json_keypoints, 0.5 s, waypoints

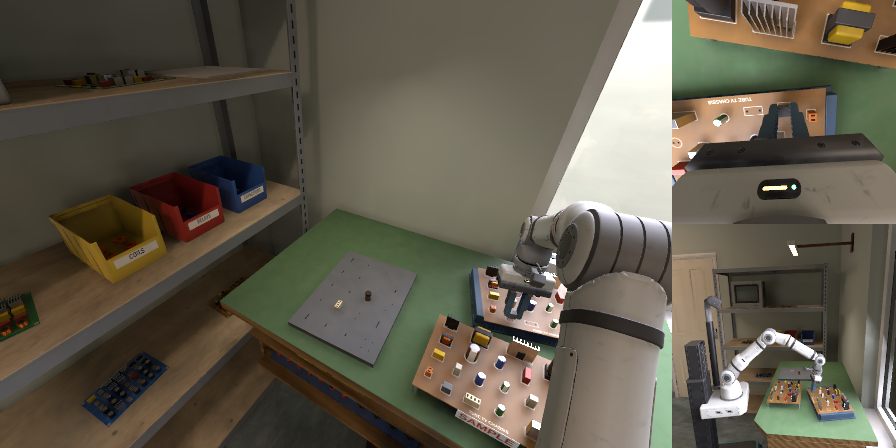R 632 -110 63, -21 1 -98, 2 100 0, 17. Base. Camera 9 177 659, 80 25 -54, 30 -96 0
{"arm": {"points": [656.8, -110.8, 180.1, 631.7, -128.4, 62.6, 632.5, -91.8, 62.6]}, "base": [0.0, 0.0, 0.000]}

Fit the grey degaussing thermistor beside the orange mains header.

{"arm": {"points": [657.2, -111.1, 169.4, 632.4, -120.3, 51.9, 632.9, -100.3, 52.0]}}
